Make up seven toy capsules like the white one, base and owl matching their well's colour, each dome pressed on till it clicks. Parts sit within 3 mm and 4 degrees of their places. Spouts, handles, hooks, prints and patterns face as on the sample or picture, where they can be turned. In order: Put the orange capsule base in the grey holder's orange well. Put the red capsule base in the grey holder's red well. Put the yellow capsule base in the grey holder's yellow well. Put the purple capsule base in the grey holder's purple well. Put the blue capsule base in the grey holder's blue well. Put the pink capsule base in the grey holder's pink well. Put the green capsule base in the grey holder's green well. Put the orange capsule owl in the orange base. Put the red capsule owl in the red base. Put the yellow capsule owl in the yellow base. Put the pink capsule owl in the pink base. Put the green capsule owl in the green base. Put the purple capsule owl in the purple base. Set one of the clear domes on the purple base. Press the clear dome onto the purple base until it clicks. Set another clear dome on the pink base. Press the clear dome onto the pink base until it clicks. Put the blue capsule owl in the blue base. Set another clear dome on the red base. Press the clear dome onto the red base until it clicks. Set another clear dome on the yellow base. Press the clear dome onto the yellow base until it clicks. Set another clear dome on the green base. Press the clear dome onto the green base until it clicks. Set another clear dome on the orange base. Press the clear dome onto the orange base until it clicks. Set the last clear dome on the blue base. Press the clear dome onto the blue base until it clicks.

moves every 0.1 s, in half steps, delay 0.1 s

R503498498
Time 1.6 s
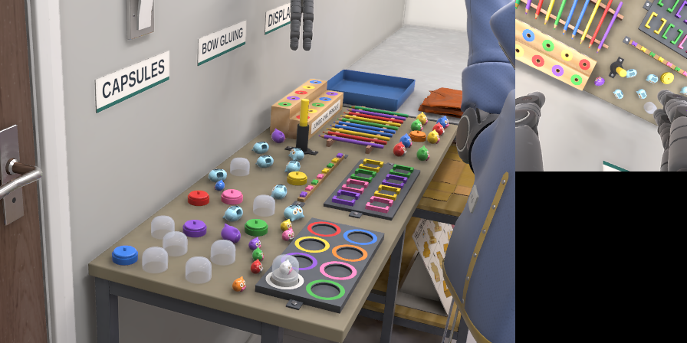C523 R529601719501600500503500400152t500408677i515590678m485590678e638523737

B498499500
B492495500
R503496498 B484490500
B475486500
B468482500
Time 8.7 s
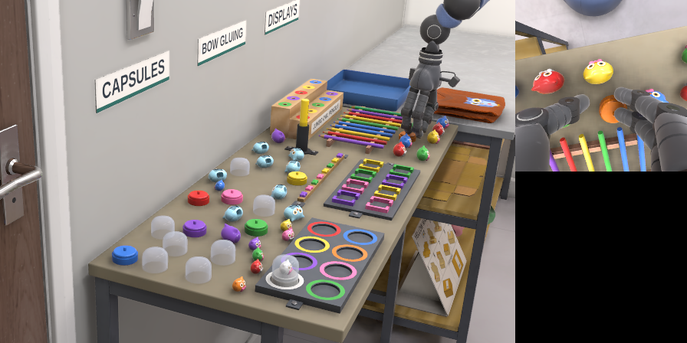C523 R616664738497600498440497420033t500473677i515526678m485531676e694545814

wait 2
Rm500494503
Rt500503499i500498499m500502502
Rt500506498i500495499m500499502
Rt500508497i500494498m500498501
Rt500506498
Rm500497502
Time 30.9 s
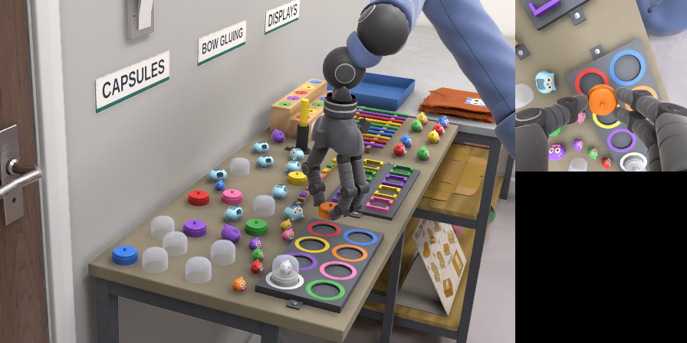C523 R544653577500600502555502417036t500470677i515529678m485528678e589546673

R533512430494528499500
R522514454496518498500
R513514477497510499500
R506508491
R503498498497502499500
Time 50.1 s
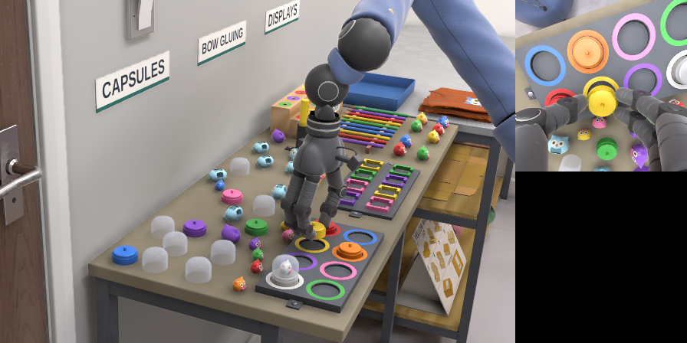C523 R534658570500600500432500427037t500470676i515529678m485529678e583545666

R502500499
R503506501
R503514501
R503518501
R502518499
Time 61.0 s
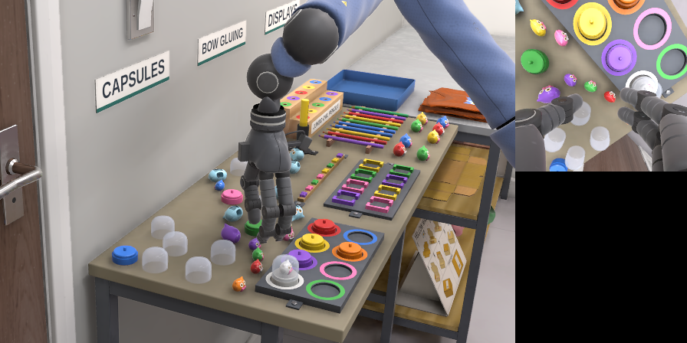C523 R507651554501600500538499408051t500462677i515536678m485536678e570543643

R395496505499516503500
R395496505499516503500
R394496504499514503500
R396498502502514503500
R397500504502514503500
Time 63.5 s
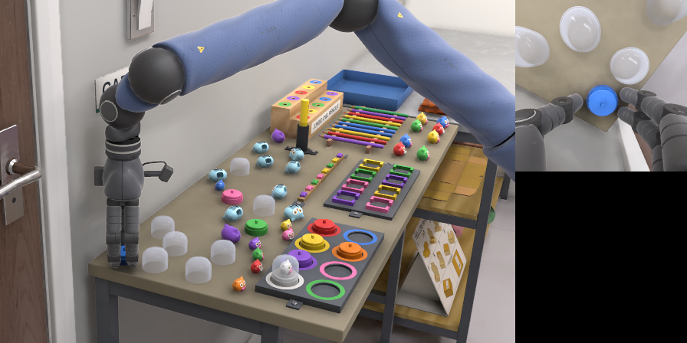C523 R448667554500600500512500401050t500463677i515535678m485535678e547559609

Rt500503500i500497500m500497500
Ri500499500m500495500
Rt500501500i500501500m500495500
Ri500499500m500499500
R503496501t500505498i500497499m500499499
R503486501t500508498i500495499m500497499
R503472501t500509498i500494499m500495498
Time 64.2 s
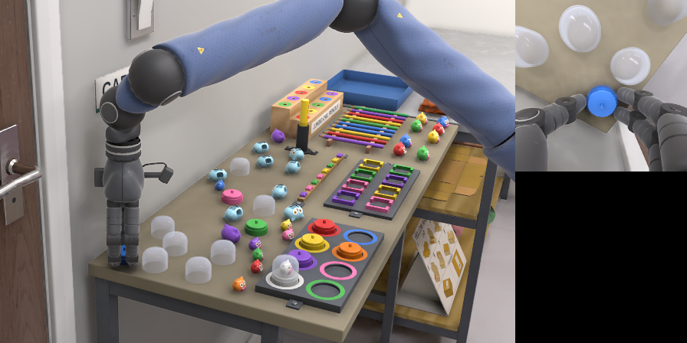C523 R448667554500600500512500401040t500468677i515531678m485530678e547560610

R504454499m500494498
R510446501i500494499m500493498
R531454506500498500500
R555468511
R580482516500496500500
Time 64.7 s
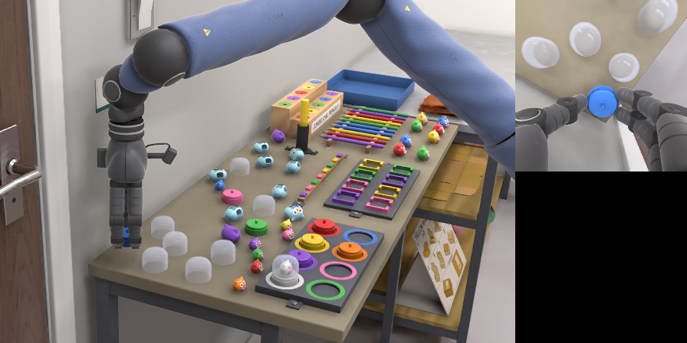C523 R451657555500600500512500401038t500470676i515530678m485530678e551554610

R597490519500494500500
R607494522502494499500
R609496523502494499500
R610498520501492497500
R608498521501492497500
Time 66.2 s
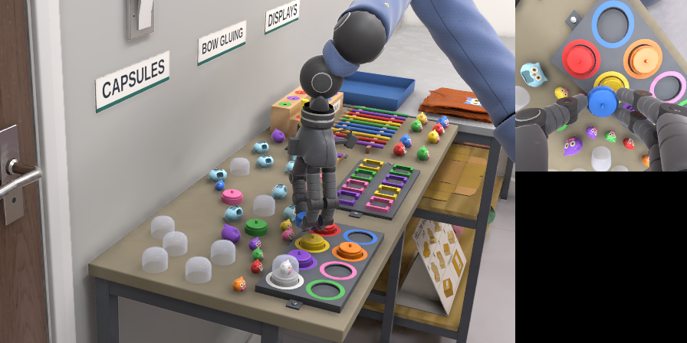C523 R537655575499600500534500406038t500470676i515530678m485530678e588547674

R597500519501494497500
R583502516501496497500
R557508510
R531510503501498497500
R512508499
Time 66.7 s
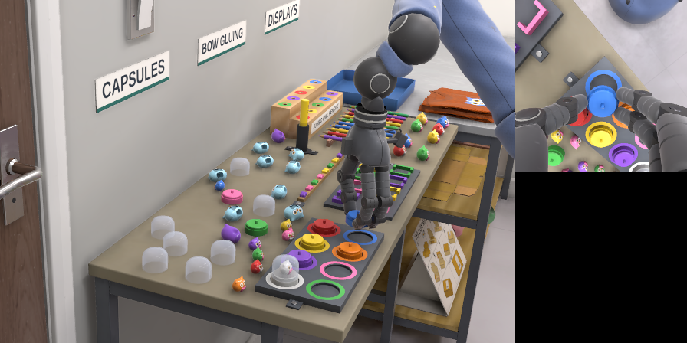C523 R556657580499600500537501407038t500470676i515530678m485530678e594550683

hold
hold
hold
R504504502
R504514502
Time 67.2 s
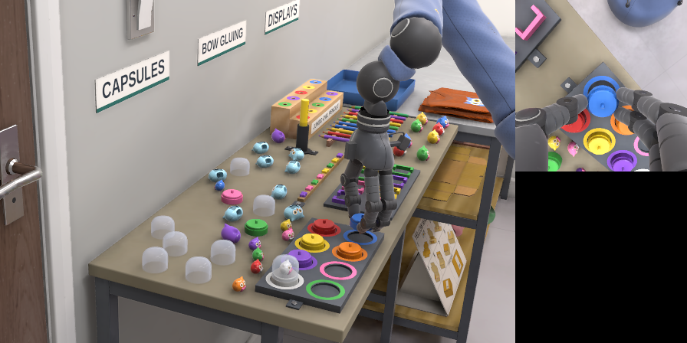C523 R558658580500600500538500407038t500470676i515530678m485530678e593551683

R503518501
R502518499
R504514499
R503510501
R503504501
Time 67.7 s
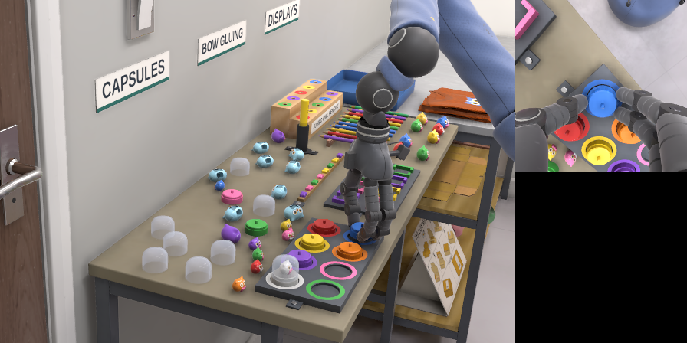C523 R558663580500600500538500407038t500470676i515530678m485530678e590553683

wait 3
Rt500504499i500497499m500497499
Rt500501500i500499500m500499500
Rt500498500i500502500m500502500
Rt500497500i500503500m500503500
Rt500498500m500502500
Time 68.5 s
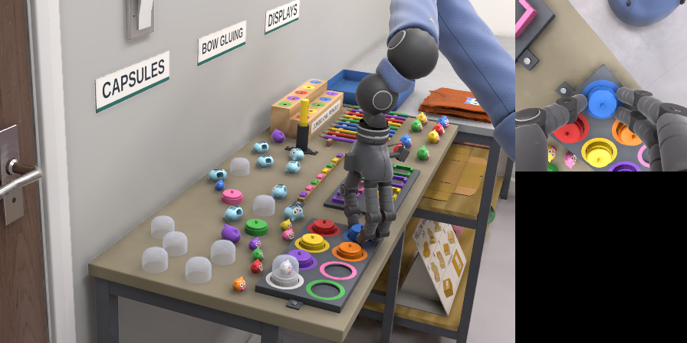C523 R558664580500600500538500407040t500468677i515531678m485531678e590554683

hold
R502492499t500496500i500503500m500504500
R500480500i500503500
R489468509500502500500t500496500
R472460523
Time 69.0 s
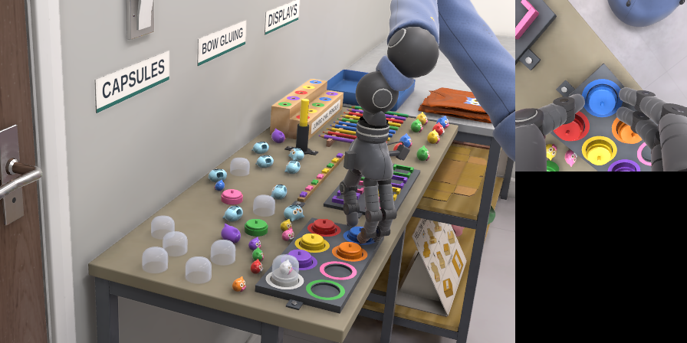C523 R558662580500600500538500407048t500464677i515535678m485535678e591553683

R451464538500504500500
R429474552500506500500e534480504
R418486560500506500500e539466490
R415488564501506502500e522478493
R414492565502508503500e501496497
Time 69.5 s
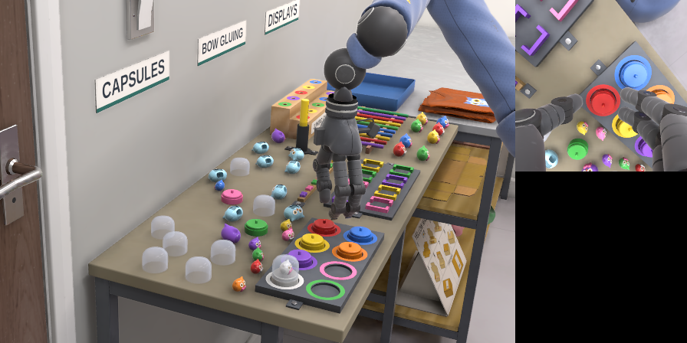C523 R542655591501600499534499406051t500462677i515536678m485536678e599549684

R410494567502508503500e491502497
R412494566501508502500e487504494
R414494565501508502500e483502490
R414494565502508503500
R414494565502508503500
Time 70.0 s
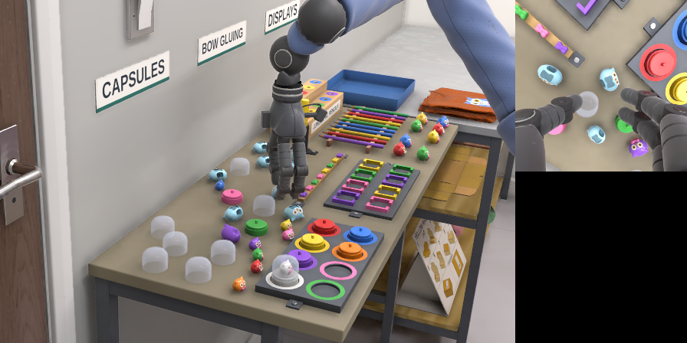C523 R517654608502600499527498404052t500462677i515536678m485536678e597548683

R419494562502508503500
R427498553
R445502540502504503500
R468510524
R486510512
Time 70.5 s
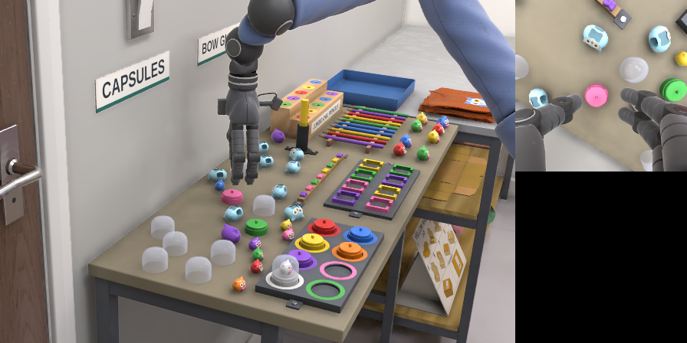C523 R495654623501600499521499402052t500462677i515536678m485536678e590549679

hold
hold
hold
hold
R503508498
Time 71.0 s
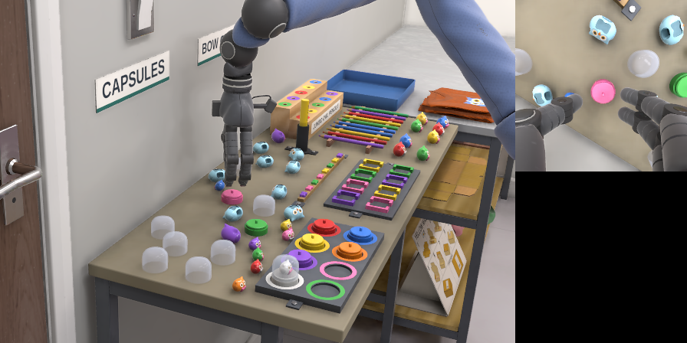C523 R494656624500600500521500402052t500462677i515536678m485536678e590550679

R502520496
R502530499
R502532499
R502530499
R504524499500500500500
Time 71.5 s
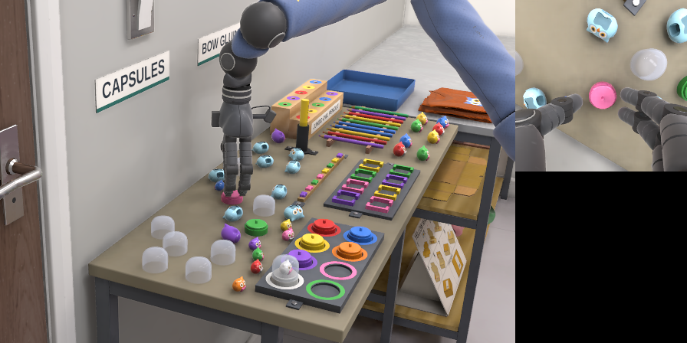C523 R494662624500600500521500402052t500462677i515536678m485536678e588553680

R504514499
R503506501t500504500i500496500m500496500
R502502499t500511500i500489500m500489500
R502500499t500503500i500498500m500498500
Rt500502500i500498500m500498500
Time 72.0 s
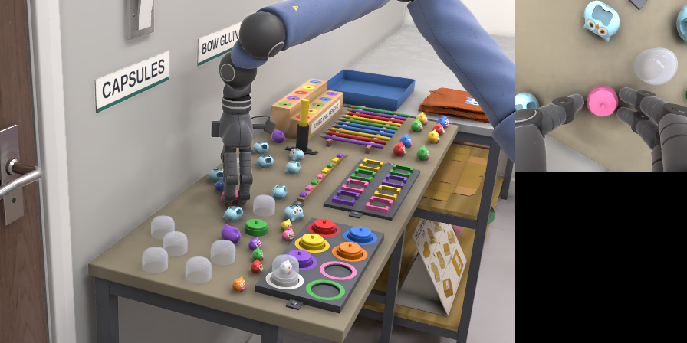C523 R494667623500600500521500402040t500468677i515531678m485531678e586555682

R503498501t500502500i500499500m500499500
Rt500506498i500495499m500495499
Rt500509498i500493499m500493499
R503494501t500509497i500493498m500493498
R503486501t500508498
R503474498
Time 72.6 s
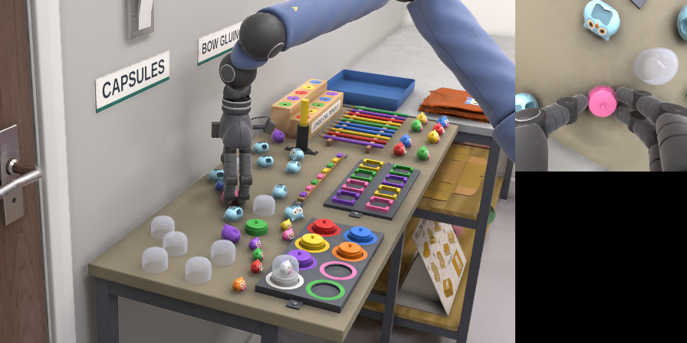C523 R494666623500600500521500402037t500470676i515529678m485530678e586555682

R508458487m500494499e506480484
R518446473
R533448449
R546462428
R552476417
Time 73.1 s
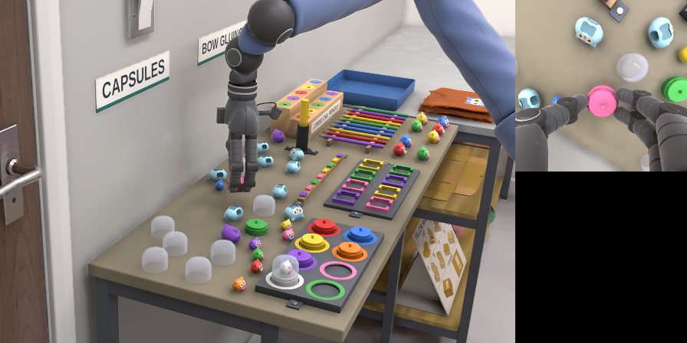C523 R499656615500600500521500402037t500470676i515529678m485530678e590549678

R555488413
R555496410
R557500409e483498482
R557500409e481496479
R557500409e478498478
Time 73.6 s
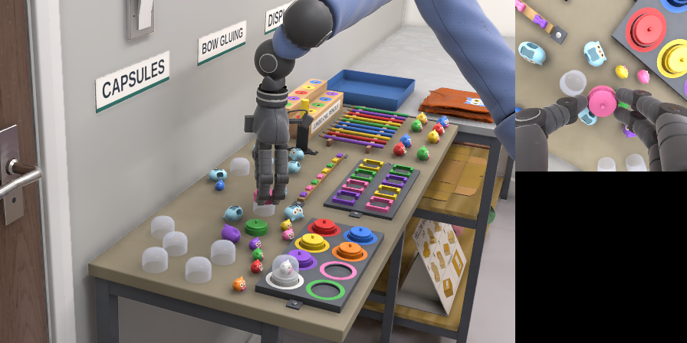C523 R514654592499600501521501402037t500470676i515529678m485530678e588546672

R557500409e476498475
R557500409e476498471
R557500409e475496466
R557500409e474494462
R557500409496500498500e475490459
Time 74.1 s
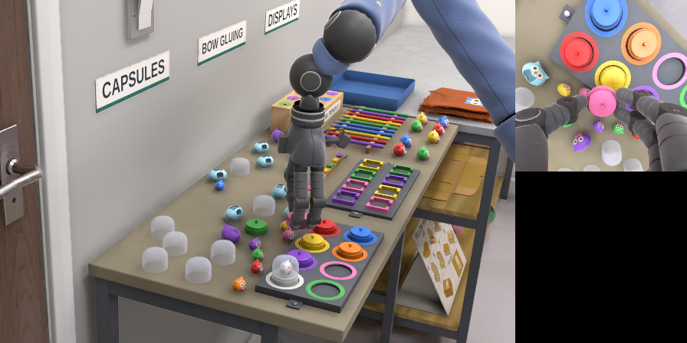C523 R528655571499600501521501402037t500470676i515529678m485530678e584543663

R555502410e461506463
R550504421e449524471
R541506436e459520475
R527508458e473512482
R516510477
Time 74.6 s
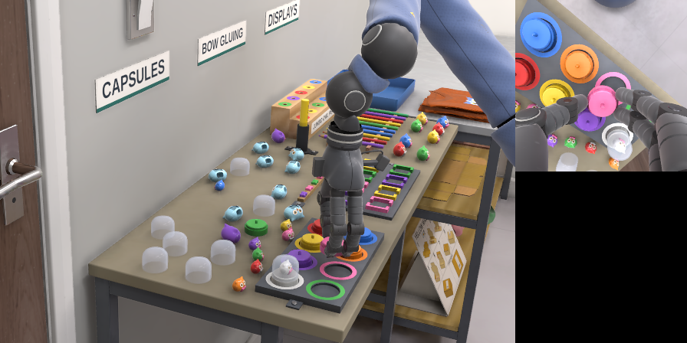C523 R543656548500600501521501402037t500470676i515529678m485530678e575542650

R506508491
hold
hold
hold
R503504501
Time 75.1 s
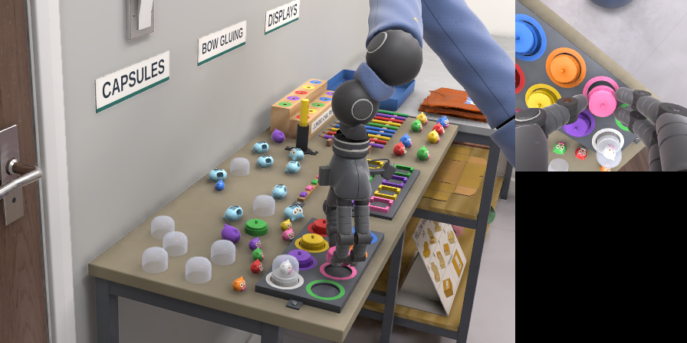C523 R544658546500600500521500402037t500470676i515529678m485530678e574543650

R503514501
R503518501
R503518501
R503514501
R503510501
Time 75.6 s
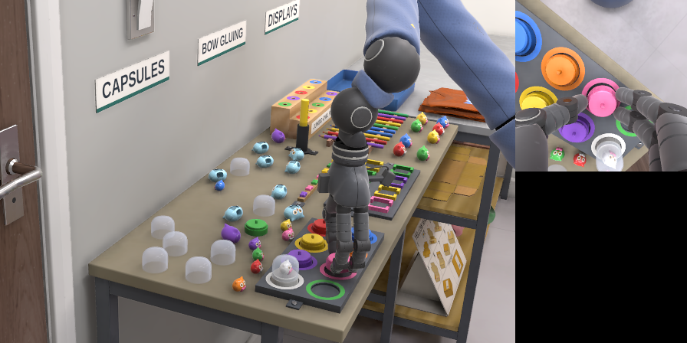C523 R544662546500600500521500402037t500470676i515529678m485530678e571545650

hold
hold
hold
Rt500504499i500497499m500497499
Rt500500501i500499500m500499500
Rt500498500i500502500m500502500
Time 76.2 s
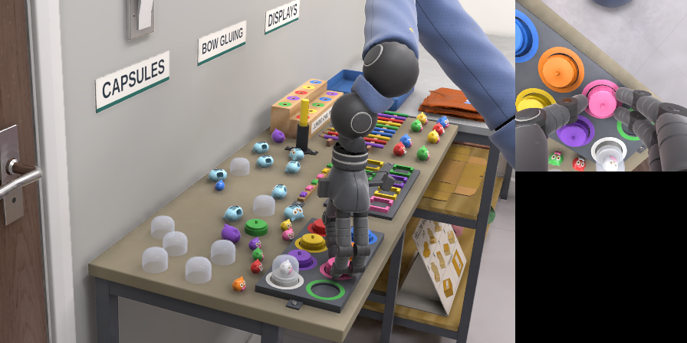C523 R544664546500600500521500402038t500469676i515530678m485530678e571546650

Rt500497500i500503500m500503500
hold
hold
R503490501t500496500i500504500m500504500
R501480502
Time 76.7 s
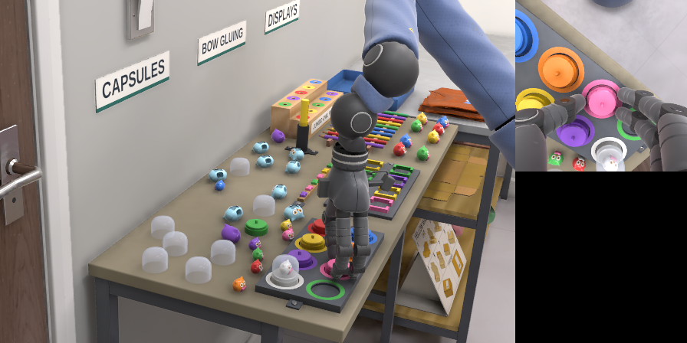C523 R544663546500600500521500402044t500466677i515532678m485533678e571545650

R492468513
R475460531i500502500
R459462554
R442474572
R433484583
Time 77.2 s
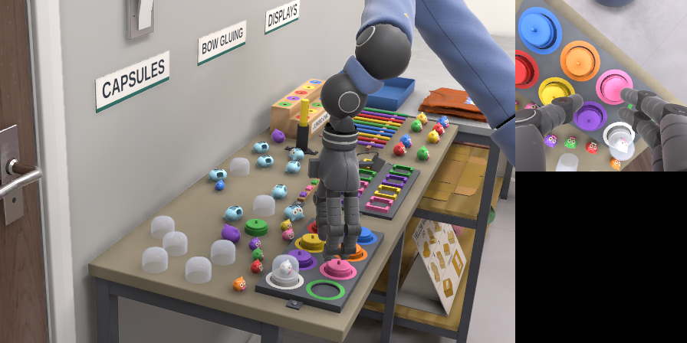C523 R538656553500600499521499402051t500463677i515536678m485536678e575545656

R428490587
R431492587e516510530
R431492587e533482509
R433492583e531476503
R440494576
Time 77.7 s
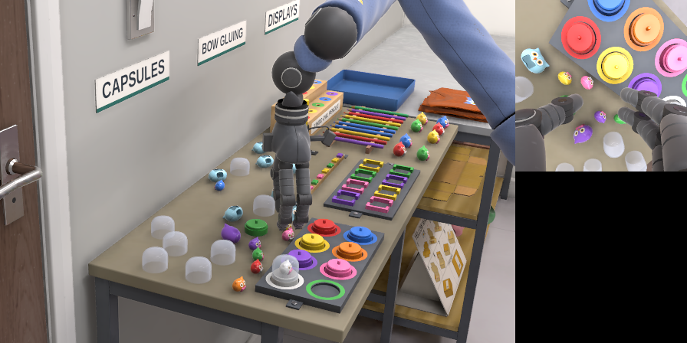C523 R519654575502600499521498402051t500463677i515536678m485536678e581547666

R455502559
R473510535
R488510515
hold
hold
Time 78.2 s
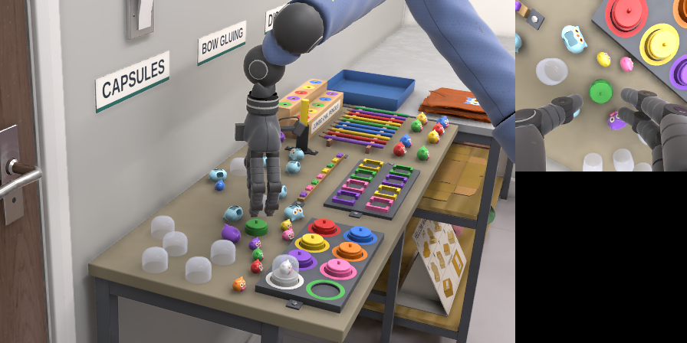C523 R507656588501600499521499402051t500463677i515536678m485536678e582547668

hold
R503508501501500502500
R502520499
R502530499
R503532501
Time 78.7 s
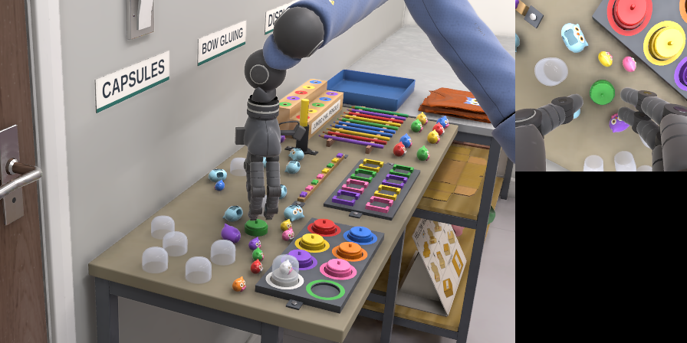C523 R507659588500600500521500402051t500463677i515536678m485536678e580549669

R503530501
R502524499
R502514499
R504506499t500505500i500496500m500496500
R504502499t500511500i500489500m500489500
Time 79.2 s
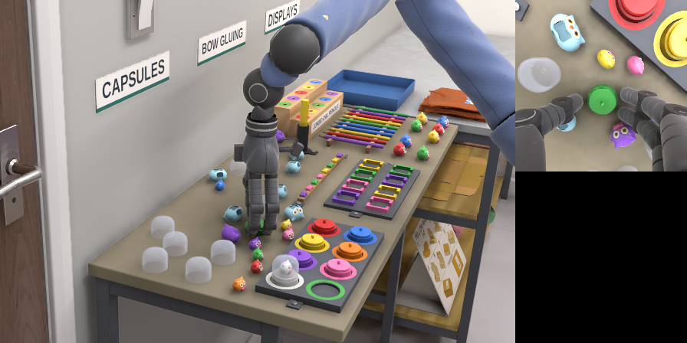C523 R507666588500600500521500402051t500463677i515536678m485536678e578552670

R503500501t500503499i500498499m500497499
Rt500503500i500498500m500498500
Rt500502500i500499500m500499500
R502498499t500506499i500496500m500495500
Rt500508498i500494499m500493499
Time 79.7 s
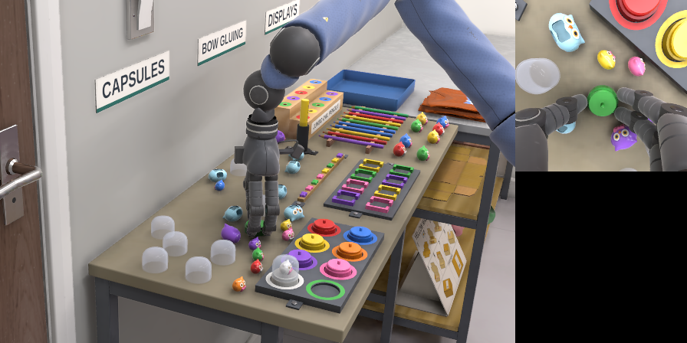C523 R507667588500600500521500402038t500470677i515530678m485530678e578553670

R502496499t500509497i500494498m500493498
R503488501i500494499
R505476497t500508498
R512460482
R519452463
R530456441
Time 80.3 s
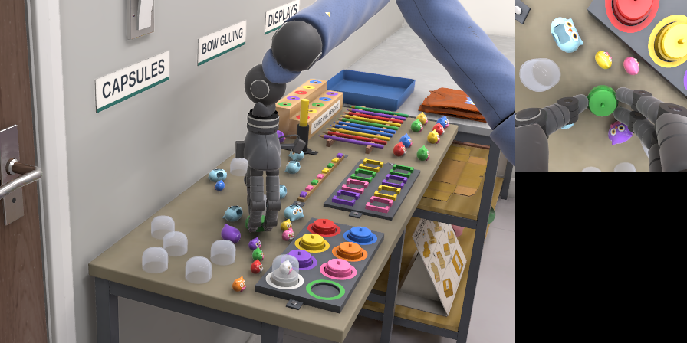C523 R508662586500600500521500402037t500471676i515529678m485530678e579551669

R540466423
R543474413
R544478411
R544482408e487480448
R546484407e484484448
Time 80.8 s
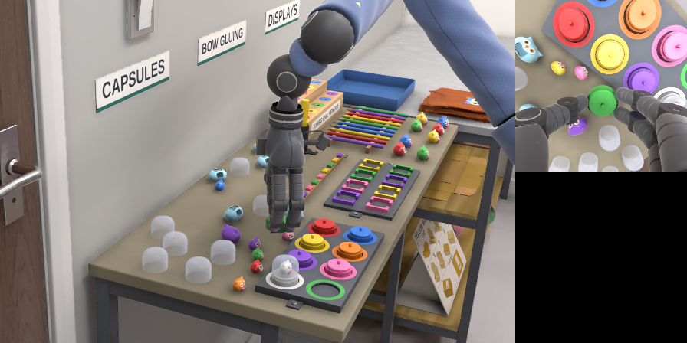C523 R518654567500600501521501402036t500471676i515529678m485530678e578543657

R547484408e463510460
R545486409e459514460
R544494411
R544502411e463508448
R538516424e450528461
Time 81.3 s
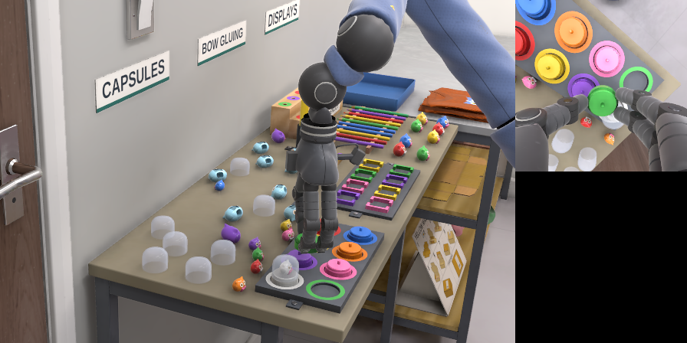C523 R531651542499600501521501402036t500471676i515529678m485530678e573540642

R528528445e456530470
R516526470
R508518487
R505510497
hold
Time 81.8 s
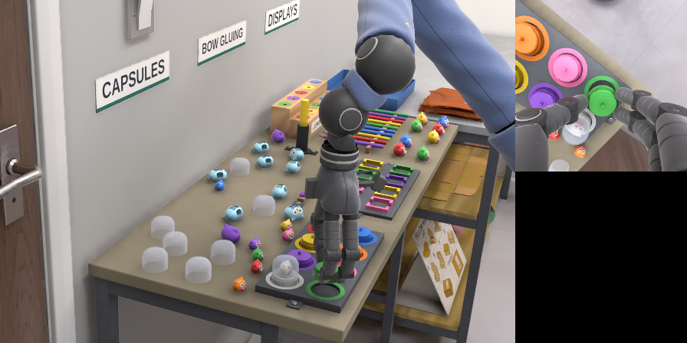C523 R537657529500600501521501402036t500471676i515529678m485530678e565544633

hold
hold
R501506502
R501514502
R501518502
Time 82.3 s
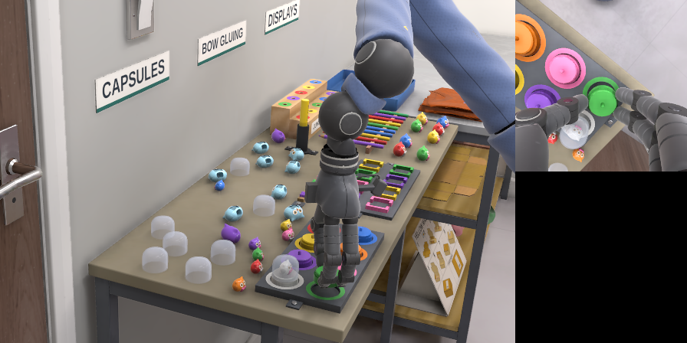C523 R537660529500600500521500402036t500471676i515529678m485530678e564546634

R501518502
R503514501
R503510501
hold
hold
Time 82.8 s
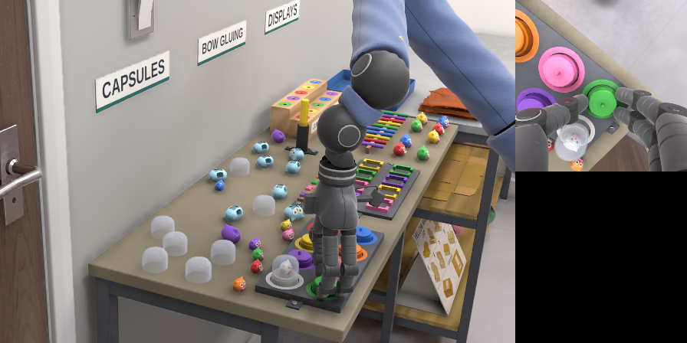C523 R537664530500600500521500402036t500471676i515529678m485530678e562547633

Rt500505499i500496499m500495499
hold
Rt500504499i500497499m500497499
Rt500502500i500499500m500499500
Rt500499500i500501500m500501500
Rt500498500i500502500m500502500
Rt500497500i500503500m500503500
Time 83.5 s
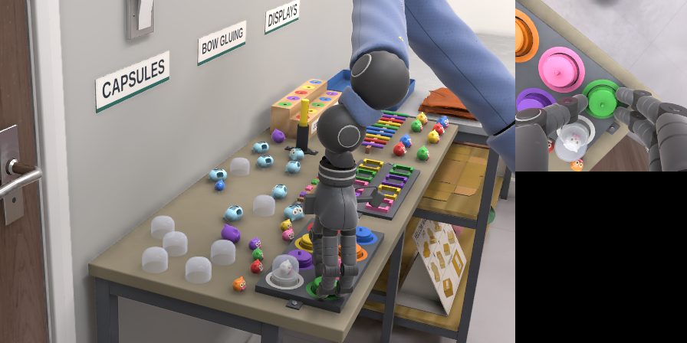C523 R537664530500600500521500402038t500469677i515530678m485530678e562547633

hold
Rm500501500
hold
R503496501t500496500i500503500m500503500
R503486501
R500472500t500505500i500495500m500495500
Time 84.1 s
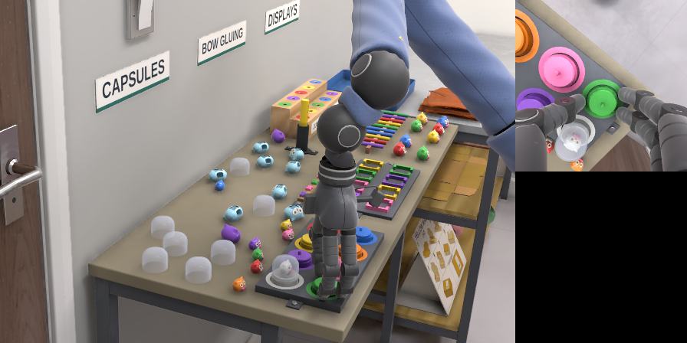C523 R537663530500600500521500402048t500464677i515534678m485534678e563547634

R490454499500504500500t500506500i500495500m500495500
R474444501500510500500i500495500m500495500
R446448505500518500500t500504500i500495500m500495500
R421462507500524500500t500503499i500498499m500498499
R403480507500526500500t500502500i500497500m500497500
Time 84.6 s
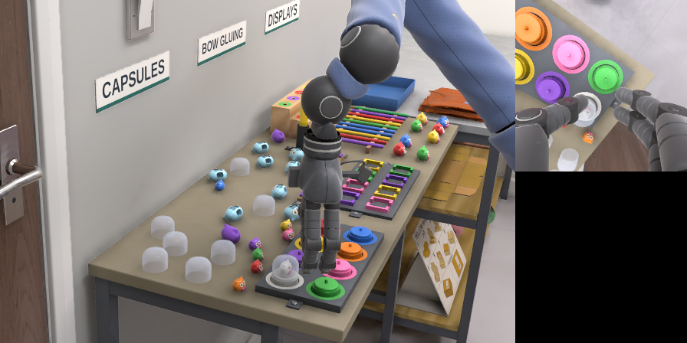C523 R525651530500600500508500400034t500472677i515528678m485528678e566543632

R399494507501528502500t500503499
R409506508501524502500t500505498i500496499m500496499
R428516507501518502500t500501500i500499500m500499500
R456520503499512503500t500499501
R481520501499506503500
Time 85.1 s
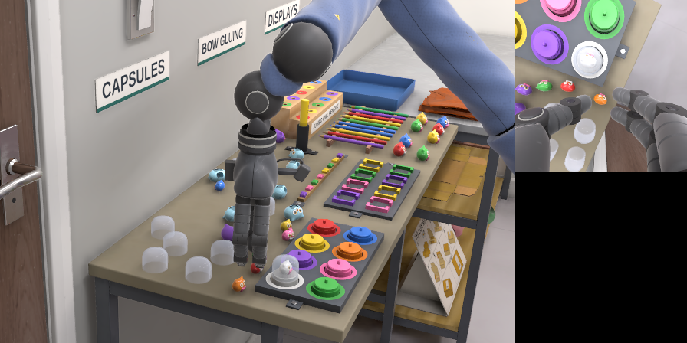C523 R503654531501600500489500401029t500474676i515525678m485525678e560547625

R497510502
hold
hold
R502508499501502502500
R500520500
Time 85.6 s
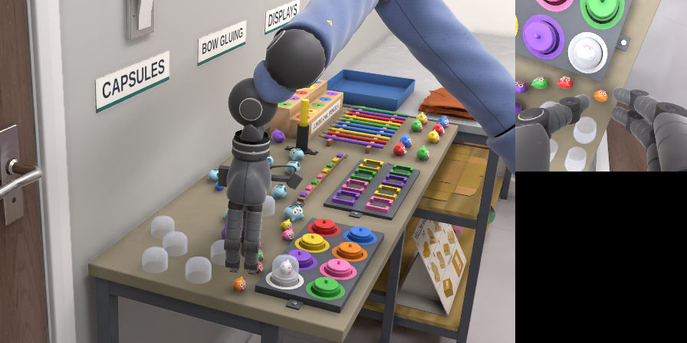C523 R503656531500600500488500401030t500473677i515526678m485526678e559548625

R502530499
R503532501
R503530501
R503524501
R503516501
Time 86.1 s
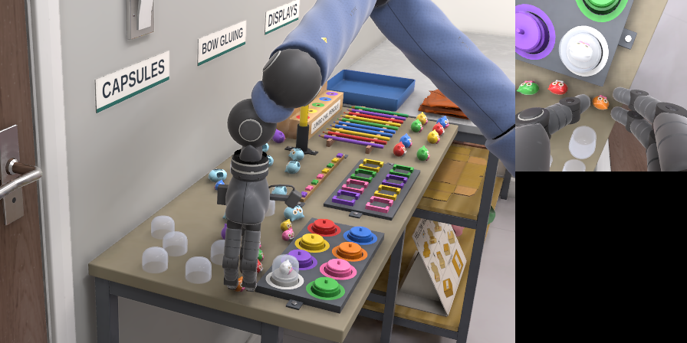C523 R502665531500600500487500401030t500473677i515526678m485526678e556551625

R503508501t500505500i500496500m500496500
Rt500506500
R502498499i500495500m500495500
R502498499t500505500i500495500m500495500
Ri500495500m500495500
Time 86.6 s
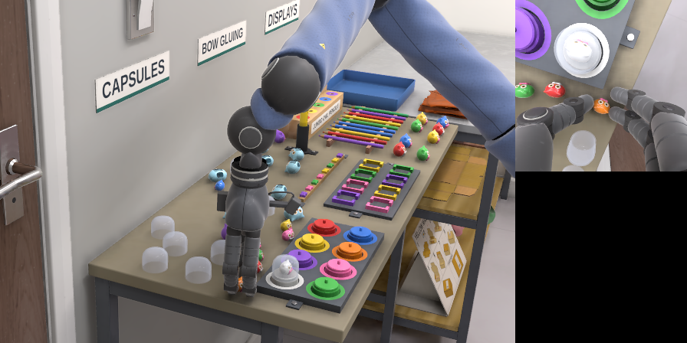C523 R502667531500600500487500401020t500478677i515521678m485522678e555552625

Rt500502499i500500499m500499500
Rt500503498i500500499m500498499
R503496501
R503486501t500504499i500499500m500496499
R506472501m500495499
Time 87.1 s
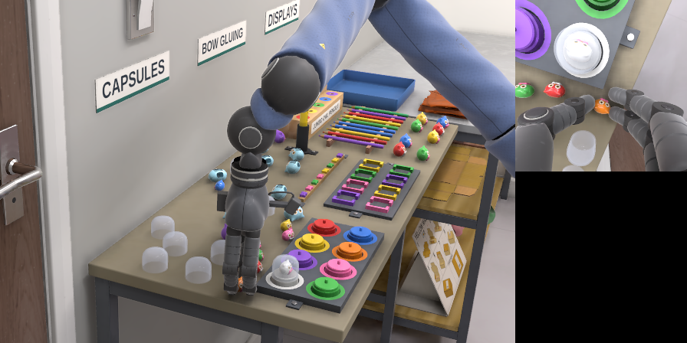C523 R502666531500600500487500401018t500480676i515519677m485522678e556552625

R513450506
R523434513500498500500
R549432527500496500500
R573444540500496500500
R587464550500496500500e528502575
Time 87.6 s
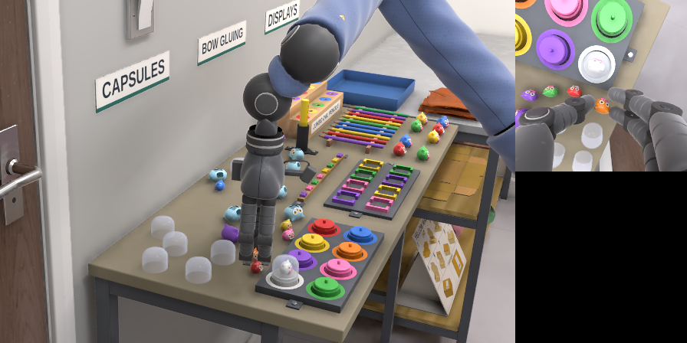C523 R512651537499600500490500401018t500480677i515519677m485522679e564546635

R593480553502496499500
R594494555501494497500
R597500555501494497500
R598502557502494499500
R597502555502494499500
